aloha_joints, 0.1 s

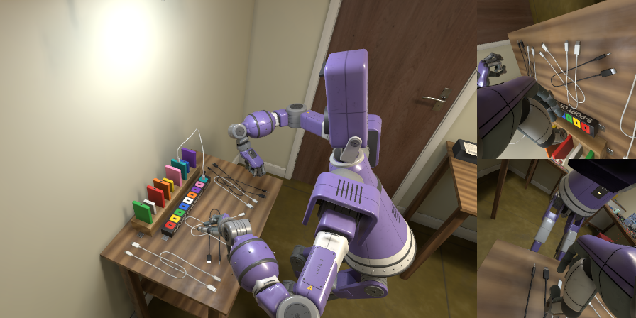R joints 101 40 -84 89 112 -100 -112, 418 -152 99, -3 1 -100, -95 30 3, 14, tips 17 27 107, 17 67 108, 6 44 74, -10 40 66. L joints 29 82 -14 133 67 -38 -88, 465 249 165, 88 6 -48, 21 85 49, 20, tips 15 -29 124, 24 -64 125, 6 -64 125, -10 -41 66. Torso joints 400. Base. Camera 182 803 1049, 24 -71 -66, -92 -38 8
[0.503, 1.434, -0.253, 2.327, 1.167, -0.661, -1.532, 0.21, 0.015, -0.029, 0.124, 0.024, -0.064, 0.125, 0.006, -0.064, 0.125, -0.010, -0.041, 0.066, 1.763, 0.693, -1.467, 1.552, 1.959, -1.738, -1.954, 0.14, 0.017, 0.027, 0.107, 0.017, 0.067, 0.108, 0.006, 0.044, 0.074, -0.010, 0.040, 0.066, 0.400, 0.000, 0.000, 0.000]

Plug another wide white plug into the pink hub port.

[0.503, 1.433, -0.253, 2.327, 1.166, -0.661, -1.532, 0.21, 0.015, -0.030, 0.124, 0.023, -0.064, 0.125, 0.006, -0.064, 0.125, -0.010, -0.041, 0.066, 1.779, 0.597, -1.503, 1.563, 1.913, -1.821, -2.080, 0.14, 0.017, 0.026, 0.107, 0.017, 0.067, 0.108, 0.006, 0.044, 0.074, -0.010, 0.040, 0.066, 0.400, 0.000, 0.000, 0.000]
